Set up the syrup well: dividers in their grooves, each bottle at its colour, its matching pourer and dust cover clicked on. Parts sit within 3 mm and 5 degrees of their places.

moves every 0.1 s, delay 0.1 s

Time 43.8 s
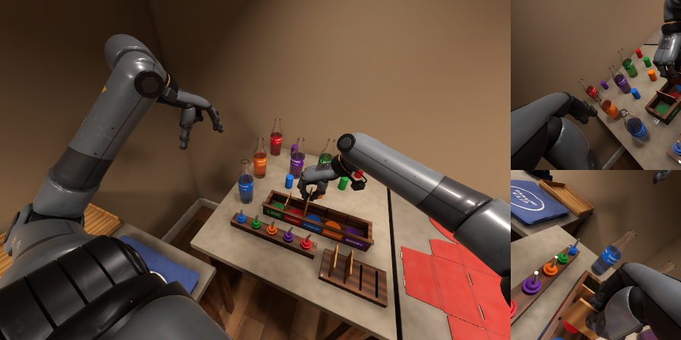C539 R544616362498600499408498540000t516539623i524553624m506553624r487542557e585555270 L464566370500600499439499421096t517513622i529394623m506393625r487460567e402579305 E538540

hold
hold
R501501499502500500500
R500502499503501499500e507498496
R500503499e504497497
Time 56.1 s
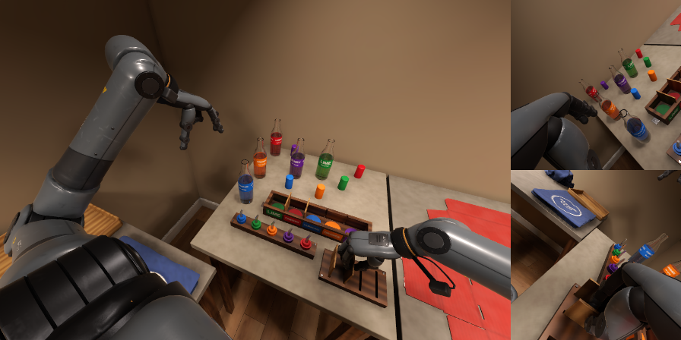C539 R565630314495600502409495541004t516536623i524555625m506556625r487540566e620554227 L464566370500600499439499421096t517513622i529394623m506393625r487460567e402579305 E538540

Rt501504499i500496499m500498499
Rt502515494i499492496m500495496r500500498
Rt503525489i499487494m500490494r500500497
Rt504526488i499486493m500489493r500500497
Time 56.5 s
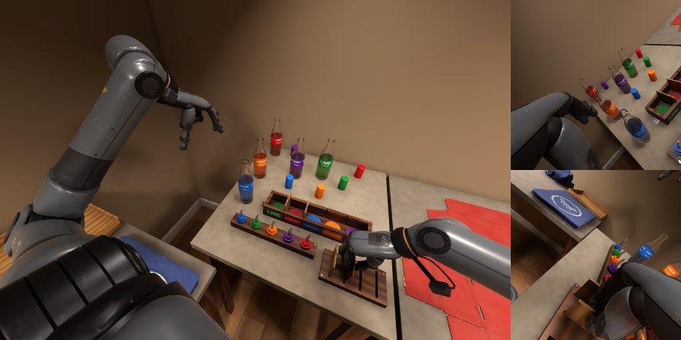C539 R565630314495600502409494541000t516538623i524553625m506554624r487540565e620554227 L464566370500600499439499421096t517513622i529394623m506393625r487460567e402579305 E538540

Ri499485493m500488494r500500497
Rr500500497
Rr500500497
Rr500500497
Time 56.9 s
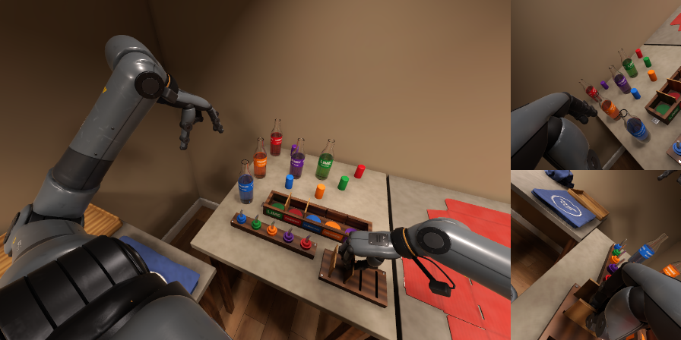C539 R565630314495600502409494541000t516539622i524553625m506553624r487540561e620554227 L464566370500600499439499421096t517513622i529394623m506393625r487460567e402579305 E538540

hold
R500495500r500501498
R501485500
R500475502
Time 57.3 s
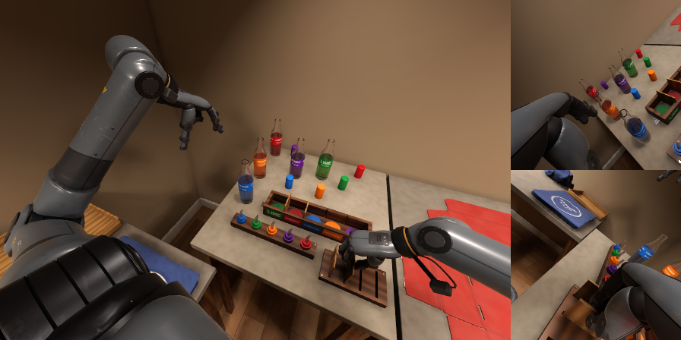C539 R565627314495600502409494541000t516539622i524553625m506553624r487541558e620553227 L464566370500600499439499421096t517513622i529394623m506393625r487460567e402579305 E538540

R499467504r500501499
R498465513e498486508
R496469528e493490523
R494477541e488497535
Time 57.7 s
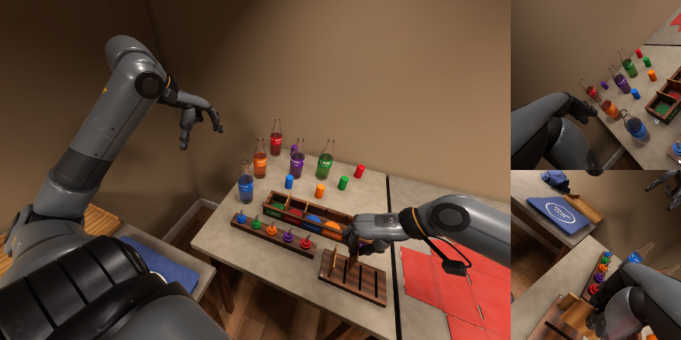C539 R565615319495600502409494541000t516539622i524553625m506553624r487542557e620549228 L464566370500600500439500421096t517513622i529394623m506393625r487460567e402579305 E538540

R493486549e482501542
R492492553e476505545
R492497553e471508545
R493502548e469509540
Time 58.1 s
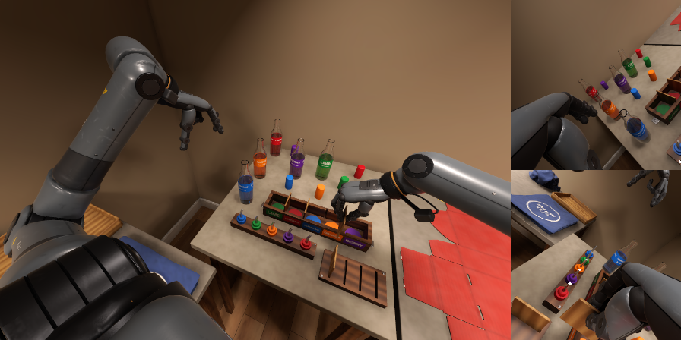C539 R561609343494600501409494541000t516539622i524553625m506553624r487542557e608551250 L464567370500600499439499421096t517513622i529394623m506393625r487460567e402579304 E538540

R494508539e470508534
R496513526
R499516512
R500513503
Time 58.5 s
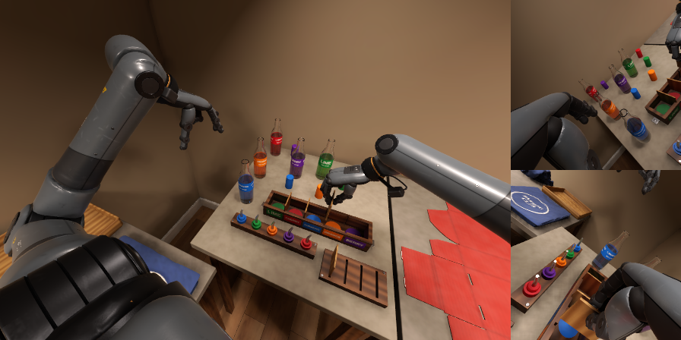C539 R559614355495600501409495541000t516539622i524553625m506553624r487542557e598554261 L464566370500600499439499421096t517513622i529394623m506393625r487460567e402579305 E538540

R501507499
hold
R500500500
hold
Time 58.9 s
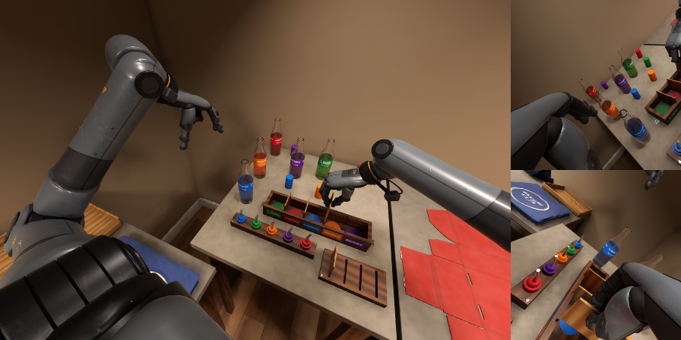C539 R559615356495600502409494541000t516539622i524553625m506553624r487542557e598555261 L464566370500600499439499421096t517513622i529394623m506393625r487460567e402579305 E538540

hold
hold
R500504499501499499500
R500508498
R500508499
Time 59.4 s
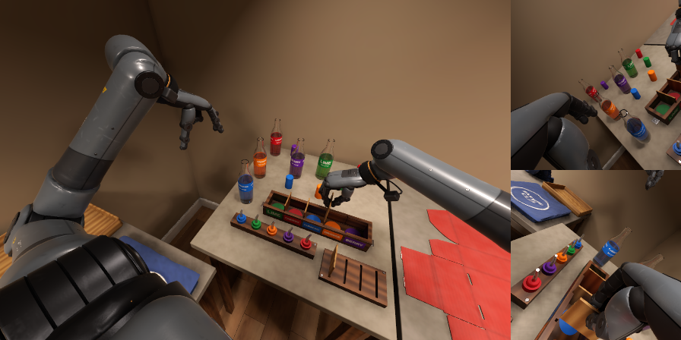C539 R559617355496600503409495541000t516539622i524553625m506553624r487542557e598556261 L464566370500600499439499421096t517513622i529394623m506393625r487460567e402579305 E538540

R500504500
R500503500
R500503499
R500505499
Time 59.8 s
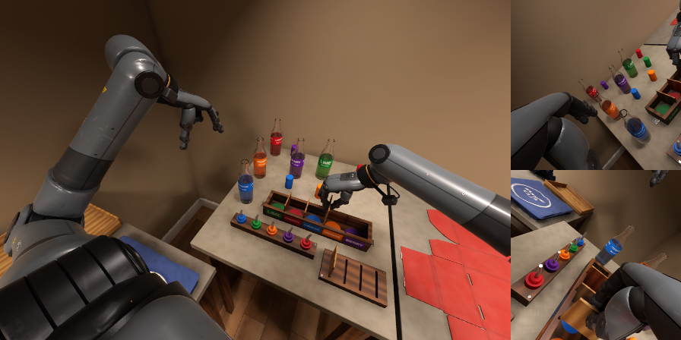C539 R559619355496600503409495541000t516539622i524553625m506553624r487542557e598557261 L464566370500600499439499421096t517513622i529394623m506393625r487460567e402579305 E538540

R500506500
R500504500
hold
hold
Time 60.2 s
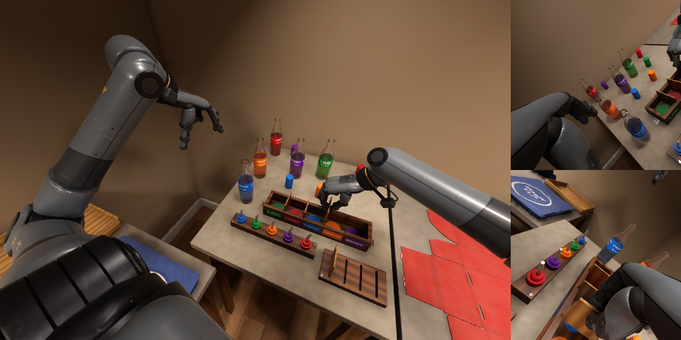C539 R559621355496600503409495541000t516539622i524553625m506553624r487542557e597558261 L464566370500600499439499421096t517513622i529394623m506393625r487460567e402579305 E538540

R500505500
R500511500
R500514500
R500514500
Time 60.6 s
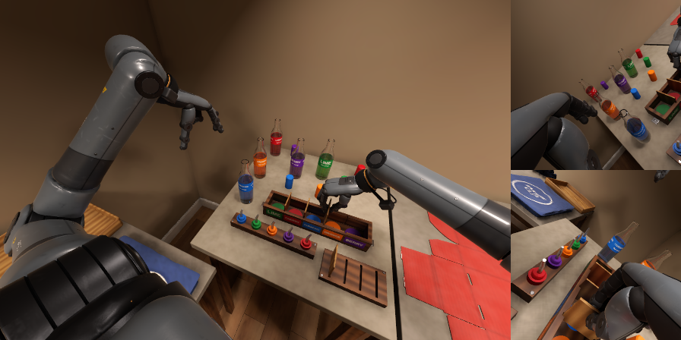C539 R559624355496600503409495541000t516539622i524553625m506553624r487542557e596560262 L464566370500600499439499421096t517513622i529394623m506393625r487460567e402579305 E538540

R500513500e497504501
R500511500t503519492i499488495m500491495r500501499e497502501
Rt501506498i500496499m500497499r500501500
R500502499t500499500i500501500m500501500r500499500
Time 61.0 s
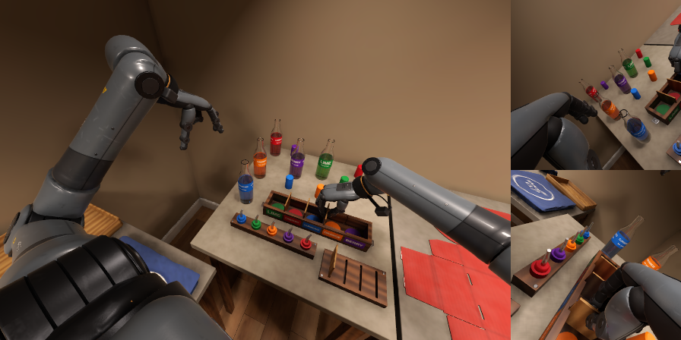C539 R559630355496600503409495541000t516538622i524553625m506553624r486543557e595562262 L464567370500600499439499421096t517513622i529394623m506393625r487460567e402579305 E538540

Rt500499500i500501500m500501500r500499501
Rt500499500i500502500m500502500
Rt500498500i500502500m500502500
Rt500494500i501507500m500507500r500500501
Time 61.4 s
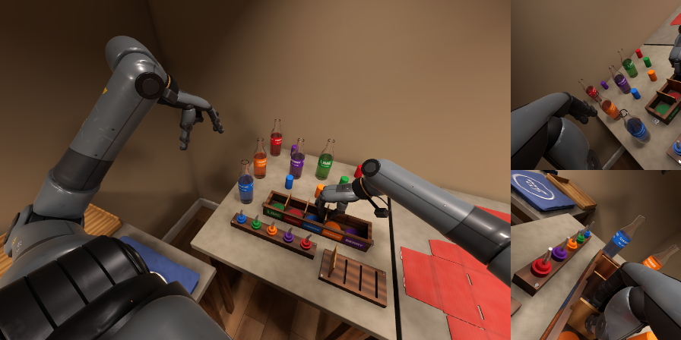C539 R559630355496600503409495541004t516536623i524556625m506556624r487542558e595562262 L464567370500600499439499421096t517513622i529394623m506393625r487460567e402579305 E538540

Rt500494500i501507499r500499505
Rt500496501m500505500r500499505
Rr500499506
Rr500500504
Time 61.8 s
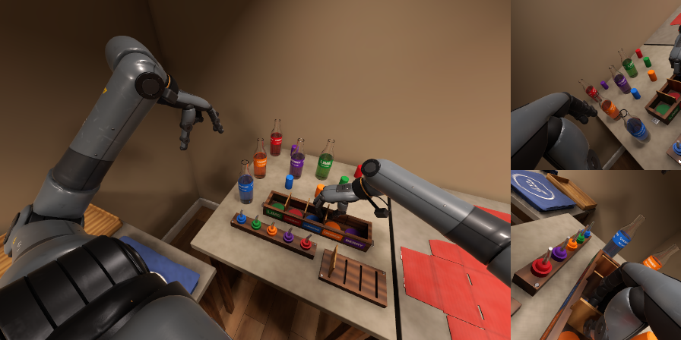C539 R559630355496600503409495541016t516530623i525563624m506562624r487541563e595562262 L464567370500600499439499421096t517513622i529394623m506393625r487460567e402579305 E538540

Rr500500503
Ri500500501r500500502
hold
hold
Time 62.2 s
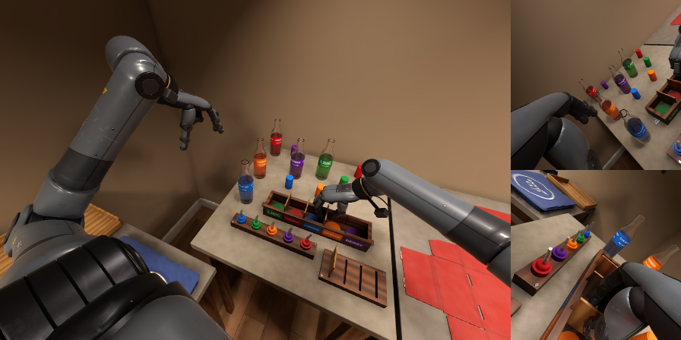C539 R559630355496600503409495541017t516530624i525563625m506563624r487540566e595562262 L464567370500600499439499421096t517513622i529394623m506393625r487460567e402579305 E538540

R500491500
R500482500
R500477498
R500477493
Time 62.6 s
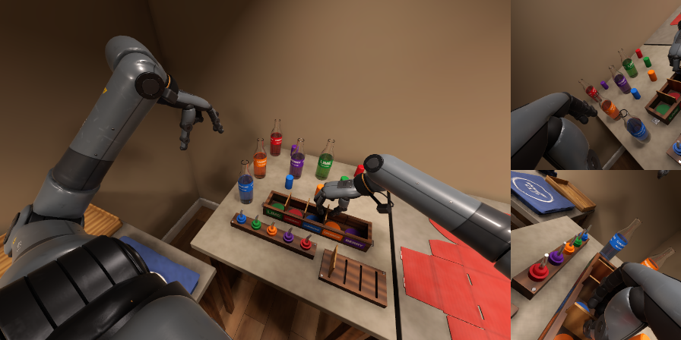C539 R559623355496600503409495541017t516530624i525563625m506563624r487540567e597559261 L464567370500600499439499421096t517513622i529394623m506393625r487460567e402579305 E538540

R499479481
R498483468e527484474
R497487457e530484466
R497491452499500501500e529486462
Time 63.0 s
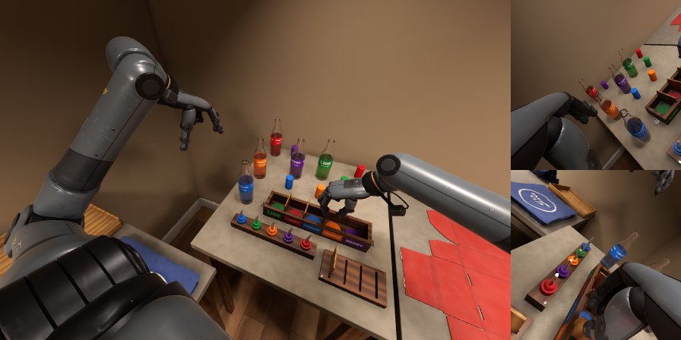C539 R558616342496600503409495541017t516530624i525563625m506563624r487540567e608553250 L464567370500600499439499421096t517513622i529394623m506393625r487460567e402580304 E538540

R496496450e525489462
R496498453499500501500e520490465
R496504462e514494472
R497509472e508497481
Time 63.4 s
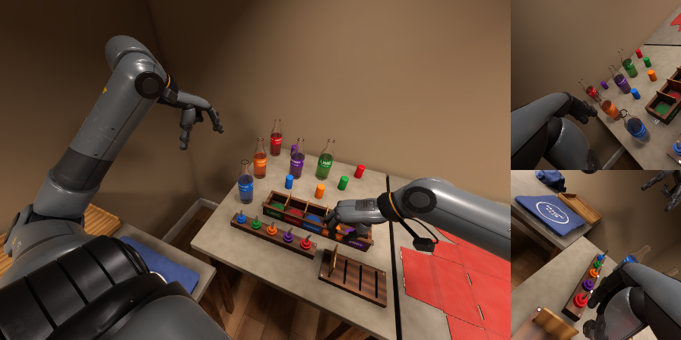C539 R557615323495600503409494541017t516530624i525563625m506563624r487540567e617548235 L464567370500600499439499421096t517513622i529394623m506393625r487460567e402579305 E538540

R499514484
R500515495
R500510500
hold
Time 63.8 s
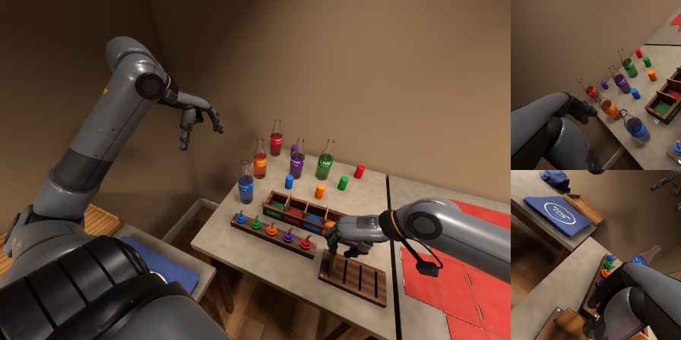C539 R556620318495600503409494541017t516530624i525563625m506563624r487540567e618549232 L464567370500600499439499421096t517513622i529394623m506393625r487460567e402579305 E538540

R500500500
hold
hold
hold
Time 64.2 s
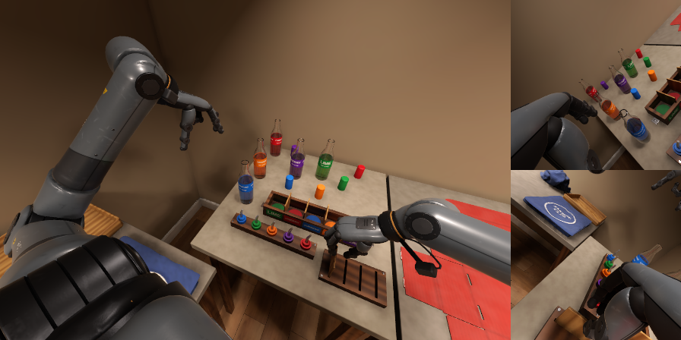C539 R556621318495600502409494541017t516530624i525563625m506563624r487540567e618550233 L464567370500600499439500421096t517513622i529394623m506393625r487460567e402579305 E538540

R500506501
R500512501
R500517500
R500519500
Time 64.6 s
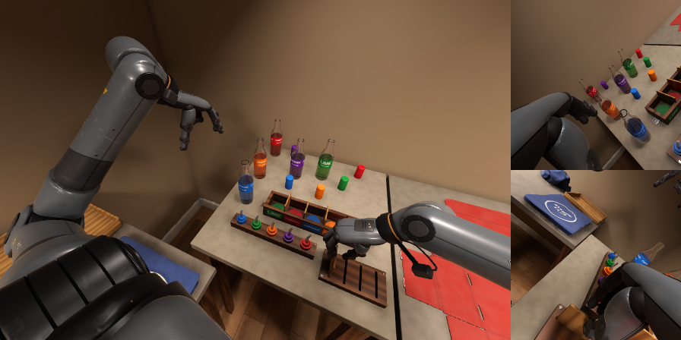C539 R556624319495600502409494541017t516530624i525563625m506563624r487540567e618551233 L464567370500600499439499421096t517513622i529394623m506393625r487460567e402579305 E538540

R500516500
R500512499
R500506499
hold
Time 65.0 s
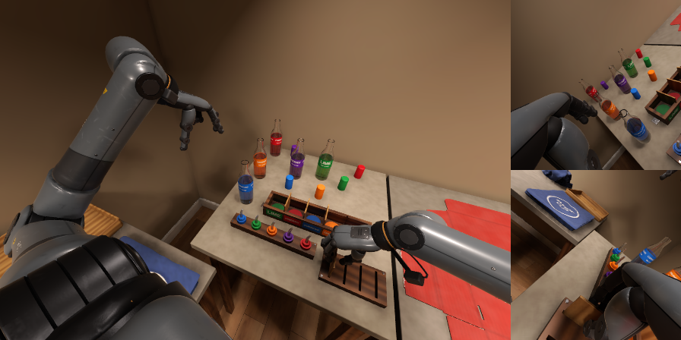C539 R556631318495600502409494541017t516530624i525563625m506563624r487540567e617555234 L464567370500600499439499421096t517513622i529394623m506393625r487460567e402579305 E538540

hold
R500500500t501506500i499494500m500495500
hold
Rt500506500i499493499m500495500
Rt500505500i499493499m500495500
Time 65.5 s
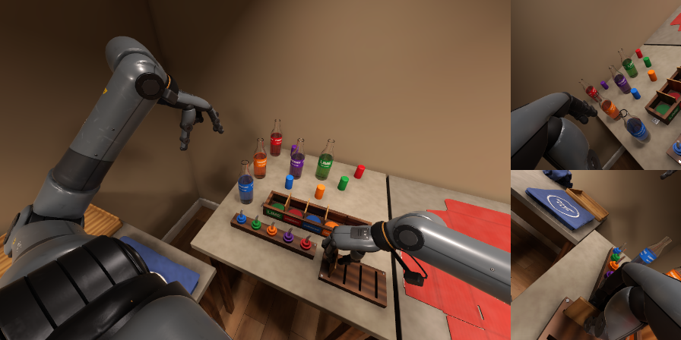C539 R556631319495600502409494541007t517535624i524558625m506558624r487540567e617555234 L464567370500600499439499421096t517513622i529394623m506393625r487460567e402579305 E538540

Rt500505500m500495500
Rt500501500i500500499m500495500
Rt501507498i500497499m500498499
R500500500t502518493i499492497m500494496r500500498
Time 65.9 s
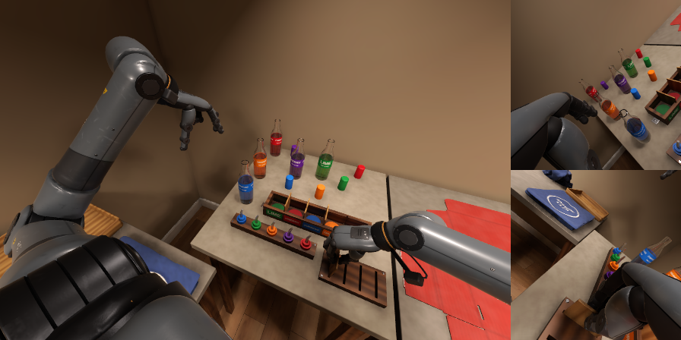C539 R556631319495600502409494541002t517536624i524555624m506554625r487540567e617555234 L464567370500600499439499421096t517513622i529394623m506393625r487460567e402579305 E538540

Rt503527488i499487495m500490494r500500497
Rt504528487i499485494m500488493r500500497
Rm500487493r500500497
Ri499484493r500500497
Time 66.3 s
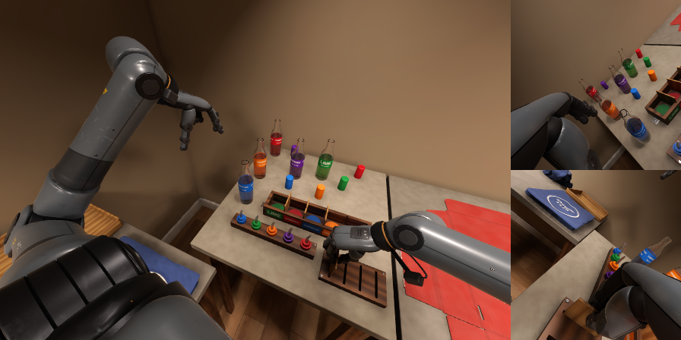C539 R556631319495600502409494541000t516540623i524554625m506554624r487540563e617555234 L464567370500600499439499421096t517513622i529394623m506393625r487460567e402579305 E538540

Rr500500497
Rr500500497
hold
R500495500r500501497
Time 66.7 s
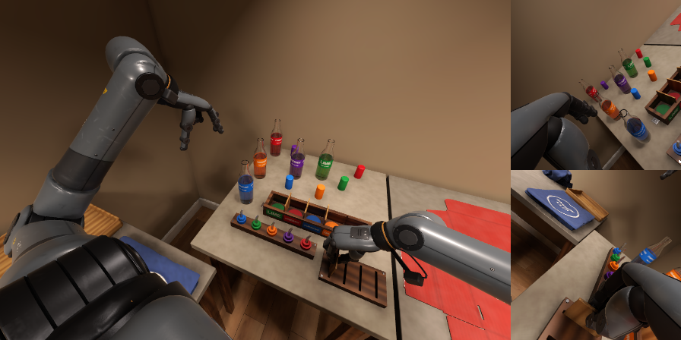C539 R556631319495600502409494541000t516539623i524554625m506554624r487540559e617555234 L464567370500600499439499421096t517513622i529394623m506393625r487460567e402579305 E538540

R500487500
R501480501e501489499
R502476503r500501499e502487498
R507476510e500490502
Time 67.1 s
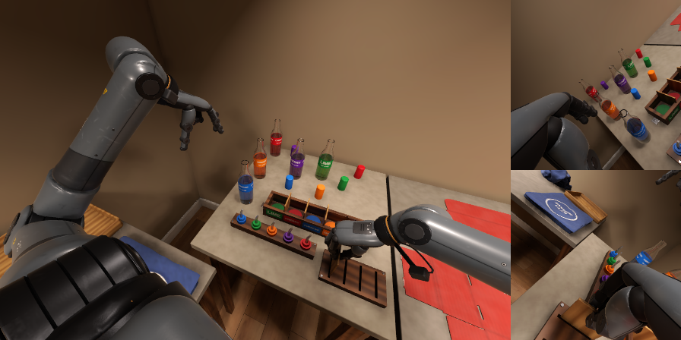C539 R557623319495600503409494541000t516539623i524554625m506554624r487542557e618551233 L464567370500600499439499421096t517513622i529394623m506393625r487460567e402579305 E538540

R513477522e497494510
R519480532e491498519
R523483537e490502522
R524486539e486503526
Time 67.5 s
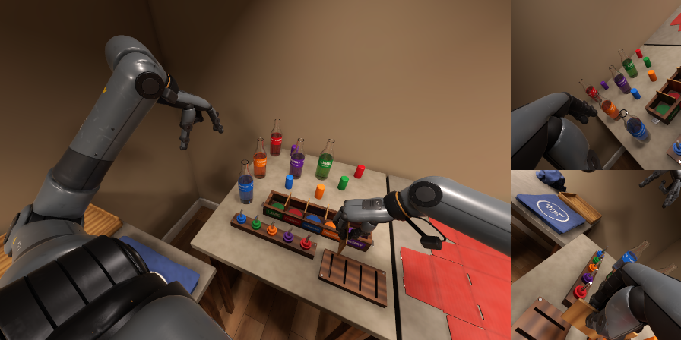C539 R563614330495600502409494541000t516539623i524554625m506554624r486542557e616549238 L464566370500600499439500421096t517513622i529394623m506393625r487460567e402579305 E538540

R524489539e482504530
R521494534e482505527
R516502526e484506521
R510508516
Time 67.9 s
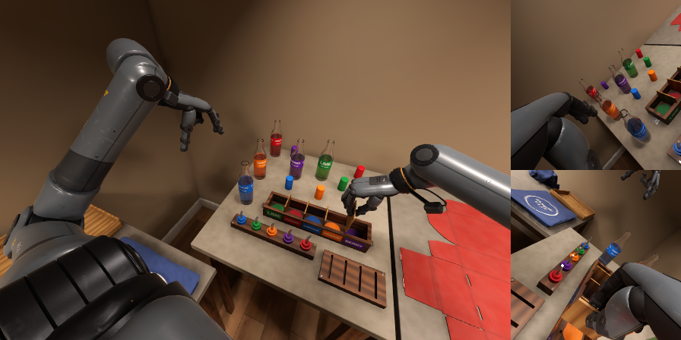C539 R573612347494600502409494541000t516539623i524554625m506554624r486542557e607553252 L464568370500600499439499421096t517513622i529394623m506393625r487460567e402580304 E538540

R505513507
R502513501
hold
R499501500
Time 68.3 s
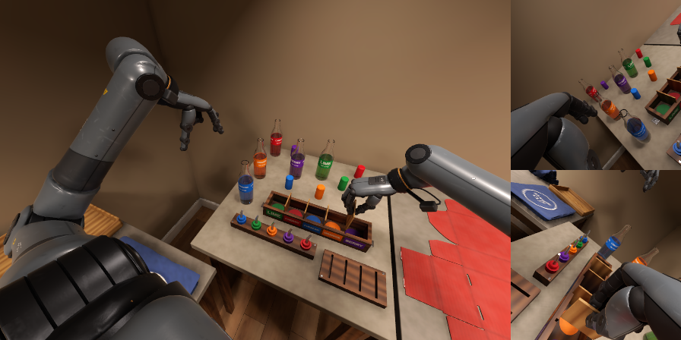C539 R575616348495600502409494541000t516539623i524554625m506554624r486542557e605555254 L464567370500600499439499421096t517513622i529394623m506393625r487460567e402579305 E538540

hold
hold
hold
hold
R500502499498500499500
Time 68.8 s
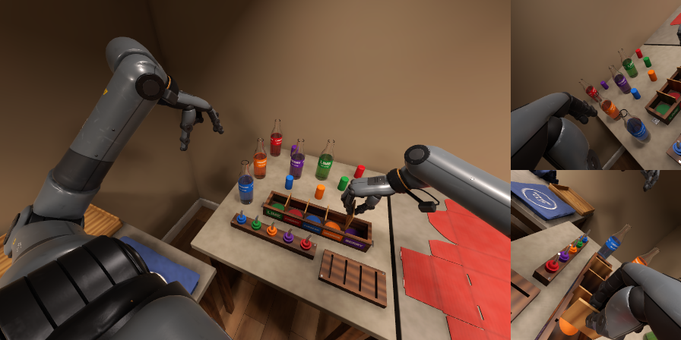C539 R574616349495600502409494541000t516539623i524554625m506554624r486542557e605555254 L464567370500600499439499421096t517513622i529394623m506393625r487460567e402580305 E538540

R500504500497500497500
R500505500
R500504500499500499500
R501504500
